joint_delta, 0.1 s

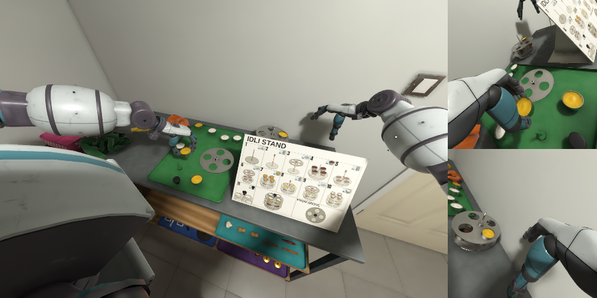R joints 96 11 -68 50 90 -50 -30, 959 104 194, 11 18 -98, 52 83 21, 119, tips 21 -14 152, 30 130 154, 6 130 154. L joints 91 112 -94 125 83 -32 1, 424 552 122, 0 0 -100, -97 24 0, 46, tips 21 -25 153, 34 -92 155, 9 -91 154. Torso joints 505. Base. Head 42 43. Camera 160 56 629, 54 49 -69, 67 -74 0

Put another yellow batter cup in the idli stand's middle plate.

R501500500500500500500500t500500500i500500500m500500500 L516430515493388458665485t501483497i499509499m500508498 B500500500 E500500
